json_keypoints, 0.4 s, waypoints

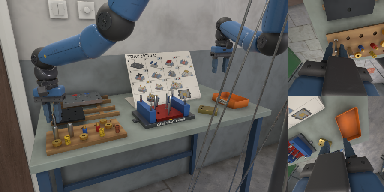R 355 -361 186, -1 0 -100, -47 -88 0, 47. L 543 425 77, 0 0 -100, -58 -81 0, 24. Base. Camera -195 578 384, 75 -59 -31, -62 -78 -1
{"right": {"points": [355.9, -360.7, 306.3, 370.7, -331.1, 186.3, 339.6, -390.0, 186.4]}, "left": {"points": [543.1, 425.2, 197.2, 530.4, 407.6, 77.2, 555.6, 443.1, 77.2]}, "base": [0.0, 0.0, 0.000]}

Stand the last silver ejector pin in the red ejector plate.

{"right": {"points": [355.4, -360.9, 306.3, 370.3, -331.3, 186.3, 339.2, -390.2, 186.4]}, "left": {"points": [542.4, 424.9, 195.0, 536.5, 416.5, 75.0, 549.0, 434.0, 75.1]}, "base": [0.1, 0.1, 0.000]}
